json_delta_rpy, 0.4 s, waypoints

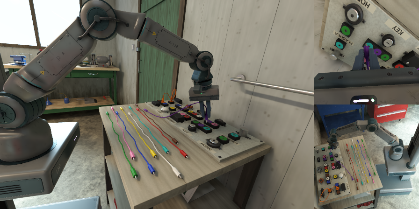R 734 -34 105, 29 -1 -96, -76 60 -24, 11. Base. Camera 386 -521 318, 24 92 -31, 97 -24 7

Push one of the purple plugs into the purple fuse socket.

{"arm": {"position": {"x": 43.6, "y": 49.1, "z": -0.2}, "rotation": {"roll": 21.3, "pitch": -6.4, "yaw": -15.2}, "grip": 0.00}, "base": {"forward": 0.1, "left": 0.0, "turn_left": 0.0}}
